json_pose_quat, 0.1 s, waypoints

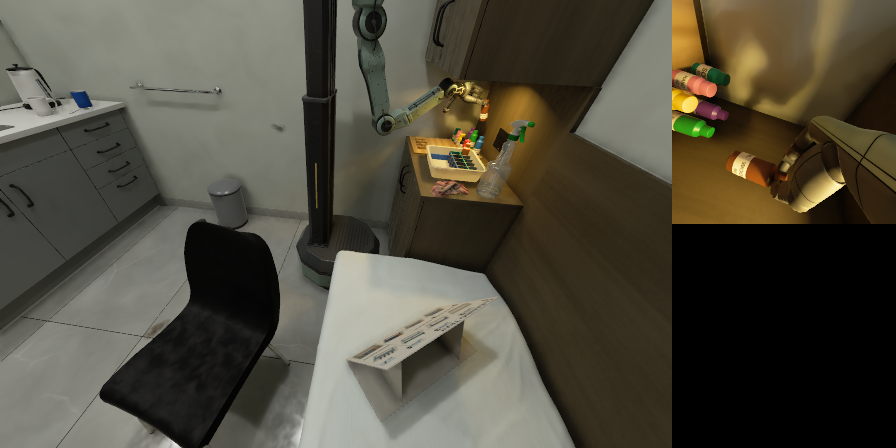R 702 259 1096, 95 -4 -30, 9 99 14, 6, tips 20 38 149, 21 73 150, 8 54 76, -14 52 67. Base. Camera 164 -1278 1375, -11 78 -62, 99 17 3
{"arm": {"position": [0.702, 0.259, 1.096], "rotation": [0.592, 0.077, 0.802, 0.029], "gripper": 0.006, "thumb": [0.020, 0.038, 0.149], "index": [0.021, 0.073, 0.150], "middle": [0.008, 0.054, 0.076], "ring": [-0.014, 0.052, 0.067]}, "base": [0.000, 0.000, 0.000]}

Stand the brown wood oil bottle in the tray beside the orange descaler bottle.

{"arm": {"position": [0.691, 0.203, 1.098], "rotation": [0.604, 0.172, 0.776, -0.057], "gripper": 0.000, "thumb": [0.022, 0.053, 0.144], "index": [0.023, 0.058, 0.145], "ring": [-0.014, 0.051, 0.068]}, "base": [0.000, 0.000, 0.001]}
